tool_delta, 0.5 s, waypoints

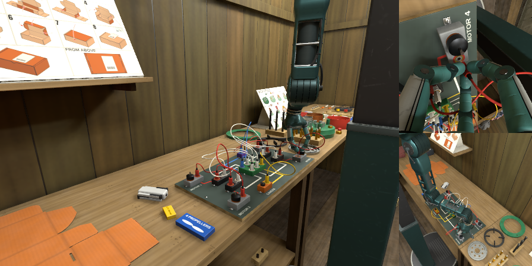R 414 331 890, 3 88 -48, 8 -48 -88, 5, tips 0 -10 149, 10 6 151, -10 6 151. Base. Camera 396, -1 27 96, 100 3 0

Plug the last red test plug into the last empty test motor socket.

R501495506500500500526t500523484i464482468m535480467
